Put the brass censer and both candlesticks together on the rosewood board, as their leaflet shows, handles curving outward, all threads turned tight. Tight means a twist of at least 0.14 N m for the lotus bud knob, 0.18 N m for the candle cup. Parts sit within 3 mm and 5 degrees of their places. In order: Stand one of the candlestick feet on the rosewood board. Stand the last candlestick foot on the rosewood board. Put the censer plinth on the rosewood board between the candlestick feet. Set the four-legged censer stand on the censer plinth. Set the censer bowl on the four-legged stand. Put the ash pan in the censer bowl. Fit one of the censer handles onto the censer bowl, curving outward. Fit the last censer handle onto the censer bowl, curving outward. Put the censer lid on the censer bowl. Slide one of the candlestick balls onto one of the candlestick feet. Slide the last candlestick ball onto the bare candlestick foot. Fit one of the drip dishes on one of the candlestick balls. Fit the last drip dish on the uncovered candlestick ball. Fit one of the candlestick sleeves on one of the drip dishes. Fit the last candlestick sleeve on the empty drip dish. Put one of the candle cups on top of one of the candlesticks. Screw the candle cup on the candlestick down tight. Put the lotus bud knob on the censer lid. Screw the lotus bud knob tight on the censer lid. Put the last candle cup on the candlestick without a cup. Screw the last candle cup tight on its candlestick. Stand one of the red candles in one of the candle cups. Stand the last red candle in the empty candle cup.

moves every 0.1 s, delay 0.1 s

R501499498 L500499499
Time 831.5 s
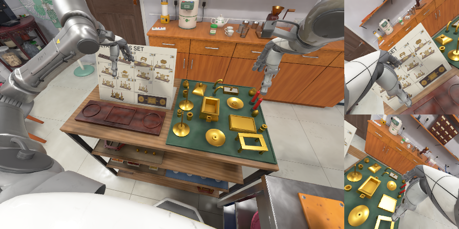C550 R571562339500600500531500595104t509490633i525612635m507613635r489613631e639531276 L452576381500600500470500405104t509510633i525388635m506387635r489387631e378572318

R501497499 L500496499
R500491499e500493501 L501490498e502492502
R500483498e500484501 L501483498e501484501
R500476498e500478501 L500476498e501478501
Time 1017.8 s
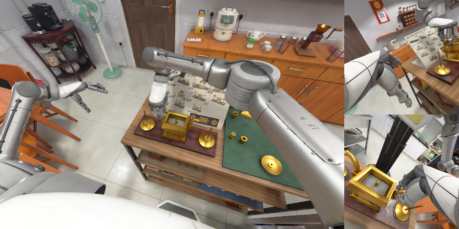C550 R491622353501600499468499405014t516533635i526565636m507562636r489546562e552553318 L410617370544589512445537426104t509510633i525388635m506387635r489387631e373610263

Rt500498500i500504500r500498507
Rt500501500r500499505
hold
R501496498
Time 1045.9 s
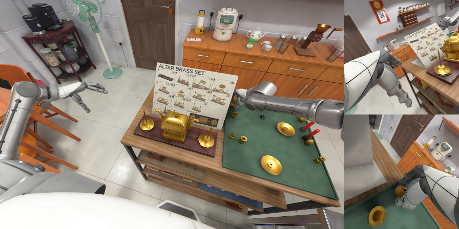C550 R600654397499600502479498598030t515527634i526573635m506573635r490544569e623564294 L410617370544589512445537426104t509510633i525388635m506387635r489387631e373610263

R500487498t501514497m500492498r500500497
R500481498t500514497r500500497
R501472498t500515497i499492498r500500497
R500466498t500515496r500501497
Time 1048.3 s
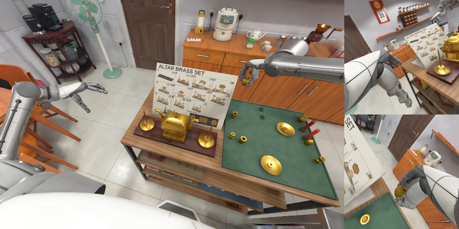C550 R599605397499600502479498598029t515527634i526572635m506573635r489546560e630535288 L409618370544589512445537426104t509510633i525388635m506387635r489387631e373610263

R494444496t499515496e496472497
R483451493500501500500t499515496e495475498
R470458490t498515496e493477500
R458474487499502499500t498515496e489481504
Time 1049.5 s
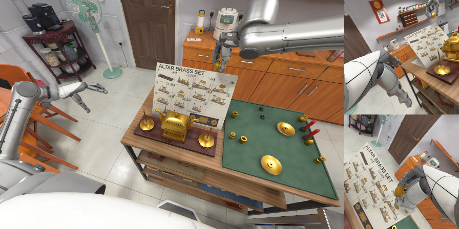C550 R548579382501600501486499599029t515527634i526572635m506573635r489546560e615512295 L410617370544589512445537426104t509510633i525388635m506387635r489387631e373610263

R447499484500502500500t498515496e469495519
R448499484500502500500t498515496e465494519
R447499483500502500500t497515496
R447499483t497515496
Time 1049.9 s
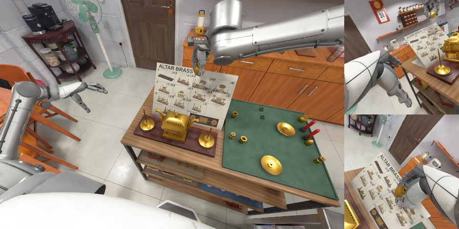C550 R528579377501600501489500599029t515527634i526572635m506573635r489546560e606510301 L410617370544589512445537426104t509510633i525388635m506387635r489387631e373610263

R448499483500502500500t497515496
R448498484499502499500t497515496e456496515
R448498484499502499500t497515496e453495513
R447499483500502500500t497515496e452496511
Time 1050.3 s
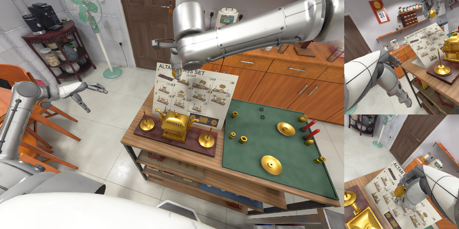C550 R505579371502600500491501600029t515527634i526572635m506573635r489546560e589509308 L410617370544589512445537426104t509510633i525388635m506387635r489387631e373610263

R448500483t497515496e452498509
R448501483500502500500t497515496
R450504484500502500500t497515496
R457513486t497515496
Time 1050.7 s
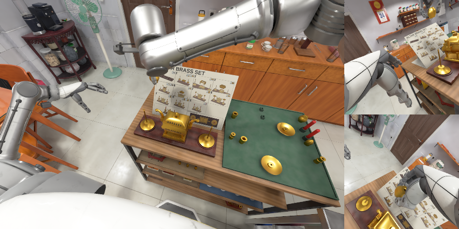C550 R482580364503600499495501600029t515527634i526572635m506573635r489546560e570508311 L410618370544589512445537426104t509510633i525388635m506387635r489387631e373610263

R467522489501501500500t497515496
R479530492t497515496
R488534495t496515496e481521505
R495536496t496515496m501493498e487522505
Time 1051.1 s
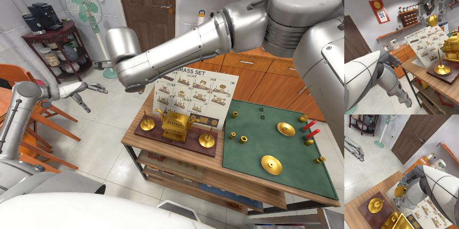C550 R470591361503600500496501600029t515527634i526572635m506573635r489546560e555514314 L410618370544589512445537426104t509510633i525388635m506387635r489387631e374610263

R499536497t496515496e491523505
R501536498t496515496
R501534499t496515496
R501528499t496515496
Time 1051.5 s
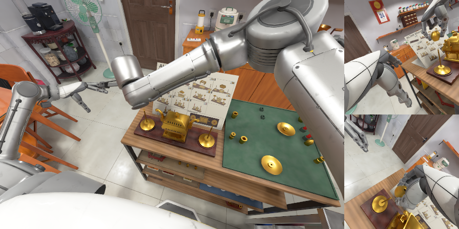C550 R469606360503600500496500600029t515527634i526572635m508573635r489546560e552523316 L410617370544589512445537426104t509510633i525388635m506387635r489387631e373610263

R501519498t496515496
R501510498500501500500t496515496
R501504498t496515496
Rt496515496
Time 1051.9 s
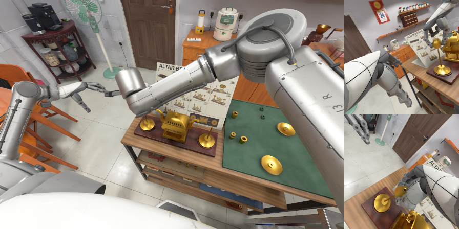C550 R468614360503600499496501600029t515527634i526572635m508573635r489546560e551530317 L410617370544589512445537426104t509510633i525388635m506387635r489387631e373610263

Rt496515496
Rt496515496
Rt496515496
Rt496515496
Rt496515496
Rt496515496
Rt496515496
R501499499t496515496
R501501498499500501500t496515496
R502504498498499502500t496515496
R502505498t496515496
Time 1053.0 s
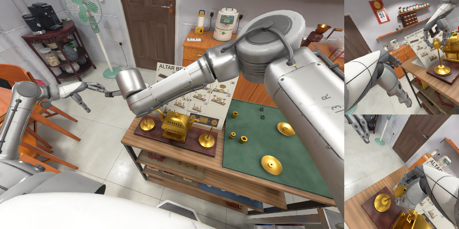C550 R469615360503600499497501600029t515527634i526572635m508573635r489546560e551531317 L410617370544589512445538426104t509510633i525388635m506387635r489387631e373610263

R501505498t496515496
R500505498t496515496e496504500
R500507498t496515496e496505500
R501512498t496515496e496508500
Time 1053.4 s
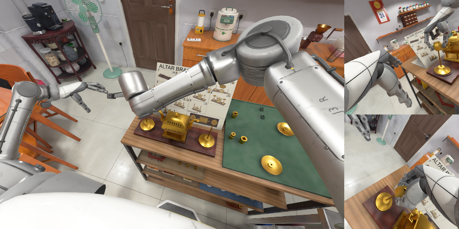C550 R469618360501600498496503600029t515527634i526572635m508573635r489546560e551533317 L410617370544589512445537426104t509510633i525388635m506387635r489387631e373610263

R501518499t496515496e496515501
R501521499t496514496e496518501
R501521499t496514496e497519501
R501521498t496515496e499525501
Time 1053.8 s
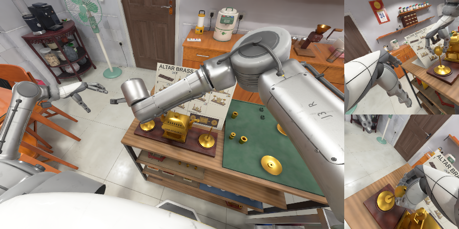C550 R469626360501600497496503600029t515527634i526572635m508573635r489546560e550538318 L410618370544589512444538426104t509510633i525388635m506387635r489387631e373610263

R501520499t496515497e501529500
R501521498t496515497i499494499e504535499
R501520498t496515496e504536498
R501519498t496515496e503536497
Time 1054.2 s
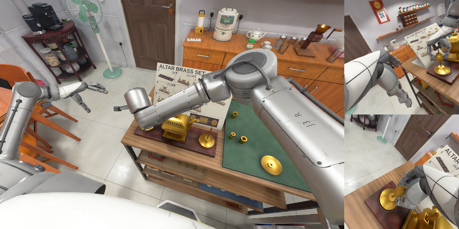C550 R469635360502600497496503600029t515527634i526572635m508573635r489546560e551550318 L410618370544589512445538426104t509510633i525388635m506387635r489387631e373610263

R500516499t496514496e502532496
R500511499t496514496i499493498m499492497
R501507498t496514496
R501504498t496514496
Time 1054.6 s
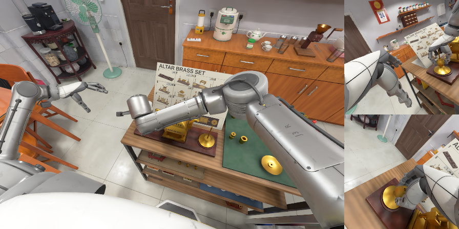C550 R469642360501600497496503600029t515527634i526572636m508573635r489546560e553561317 L410617370544589512445537426104t509510633i525388635m506387635r489387631e373610263

R501502499t496514496
Rt496514496
Rt496515497i499494499
Rt496515497m500493498
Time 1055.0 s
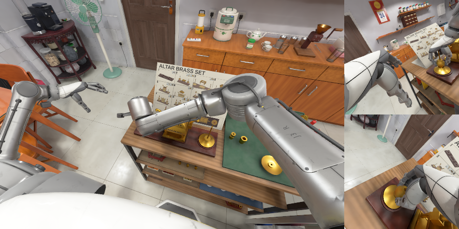C550 R469643360501600498496502600029t515527634i526571635m507573635r489546560e553562316 L410617370544589512445537426104t509510633i525388635m506387635r489387631e373610263

Rt496515497
Rt496515496
Rt496514496
Rt497511497i499496499m500494498
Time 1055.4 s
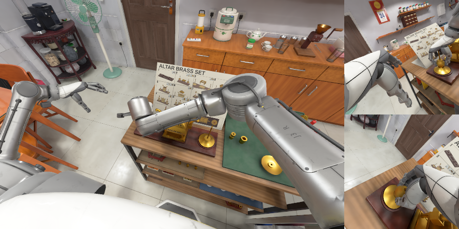C550 R469643360501600498496502600029t515527634i526571636m507573635r489546560e553562316 L410617370544589512445538426104t509510633i525388635m506387635r489387631e373610264

Rt499504499i500498499m500498499
Rt500499500i500501500m500501500
hold
Ri500501500m500501500
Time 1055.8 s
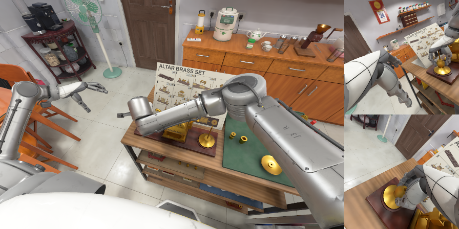C550 R469643360501600498496502600031t514526634i526572636m508574635r489546560e553562316 L410617370544589512445538426104t509510633i525388635m506387635r489387631e373610263

Rt500499500i500501500m500501500
Rt500497500i500503500m500503500
Rt499493500i500508500m500506500r500499503
Ri500508500m500506500r500499506
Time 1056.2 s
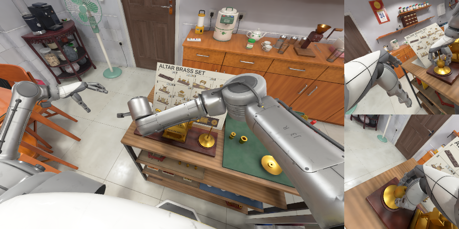C550 R469643360501600498496502600036t514524634i526575636m508576635r489546560e553562316 L410617370544589512445538426104t509510633i525388635m506387635r489387631e373610263

Rt500497500m499504500r500499507
Ri499502500r501499506
Rt500501500r501499505
Rr500499504
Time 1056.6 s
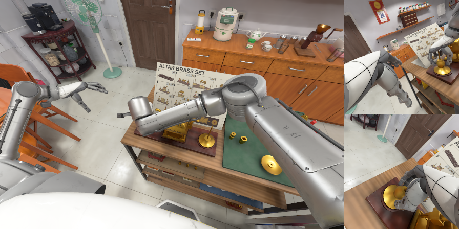C550 R469643360501600498496502600046t513519634i526582636m507581635r489545568e553562316 L410617370544589512445537426104t509510633i525388635m506387635r489387631e373610263

R501494498
R501486498
R501477499
R500470499
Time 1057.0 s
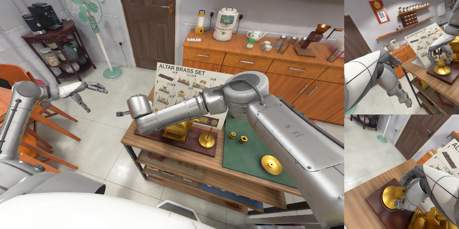C550 R469640360501600498496502600046t514520634i525582636m507581635r489544571e553561317 L410617370544589512445538426104t509510633i525388635m506387635r489387631e373610263

R500465499e501478503
R500462498e503475502
R501464499e501477502
R501469499
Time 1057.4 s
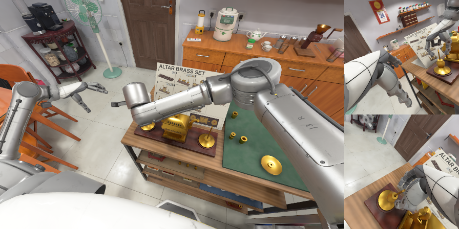C550 R469626360501600498496502600046t514520634i525582636m507581635r489544571e555553318 L410618370544589512445538426104t509510633i525388635m506387635r489387631e373610263

R501477499
R501483499
R501490499
R500495498
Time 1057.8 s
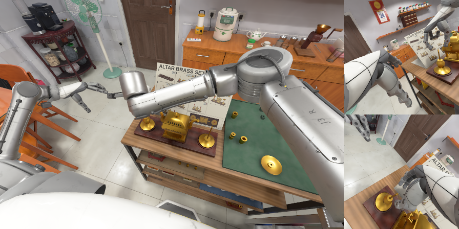C550 R469617360501600498496502600046t514520634i525582636m507581635r489544571e556546318 L410618370544589512445537426104t509510633i525388635m506387635r489387631e373610263

hold
hold
R501499499
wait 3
R503488498t499497500i500503500m500504500
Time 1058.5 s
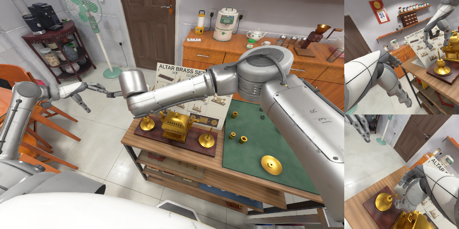C550 R469616360501600498496502600046t514520634i525582636m507581635r489544571e556546318 L410618370544589512445537426104t509510633i525388635m506387635r489387631e373610263

R509478496500501501500t499496500i500504500
R525478491500503501500e521484500
R542485486500505500500
R551492483500507500500
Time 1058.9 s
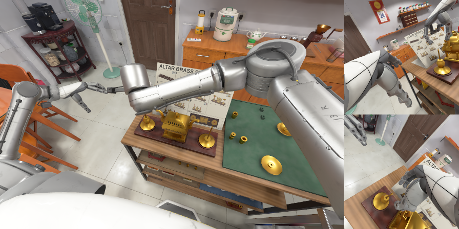C550 R474610359500600498498502600052t513517634i525585636m507585635r489544571e562541318 L410617370544589512445538426104t509510633i525388635m506387635r489387631e374610263

R555497482500507500500
R556499482500507499500e545497493
R556500482500507499500e544494490
R555500482499507499500e544495488
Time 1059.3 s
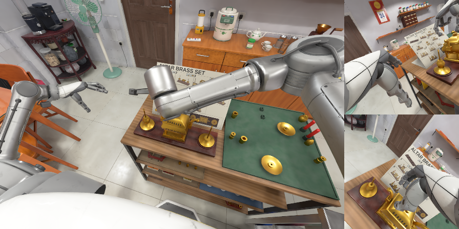C550 R495608352500600499507501600053t513516634i525586636m507585635r489544571e582539316 L410617370544589512445538426104t509510633i525388635m506387635r489387631e373610263

R556501482499507499500e544498485
R556500482499507499500e545498482
R556502481499507499500e545500479
R555500482500507499500e545498476
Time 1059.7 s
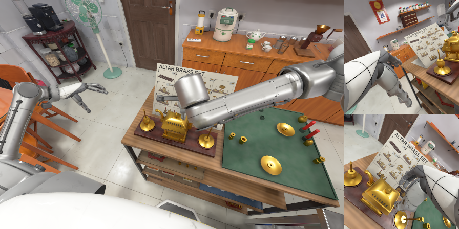C550 R518608344500600499517501598053t513516634i525586636m507585635r489544571e602538310 L410618370544589512445538426104t509510633i525388635m506387635r489387631e373610263

R556499482500507499500e543496473
R556500483500507499500e545498469
R557500484500507500500e542496465
R557501487499507500500
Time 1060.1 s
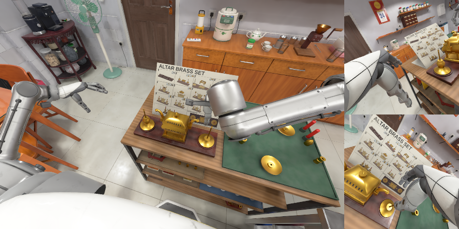C550 R541608337500600500527500596053t513516634i525586636m507585635r489544571e621537297 L410617370544589512445538426104t509510633i525388635m506387635r489387631e373610264

R557500490499507499500
R558501494500507499500
R558500498500507500500e531493456
R557499502500507500500
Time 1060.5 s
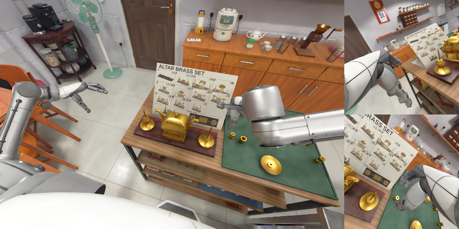C550 R565609334500600499537501593053t513516634i525586636m507585635r489544571e638536280 L410618370544589512445538426104t509510633i525388635m506387635r489387631e373610264

R556499505501506499500
R556500509501506499500
R556500512500506500500
R556499515500506500500e510493474
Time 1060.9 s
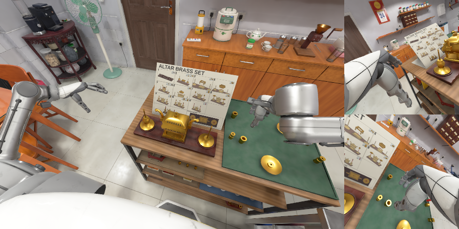C550 R589608336500600500545500589053t513516634i525586636m507585635r489544571e648534262 L410617370544589512445538426104t509510633i525388635m506387635r489387631e373610264

R555499516501506499500e507493480
R554499516501506499500e506496483
R554499516501506500500e503498489
R554499517501506500500
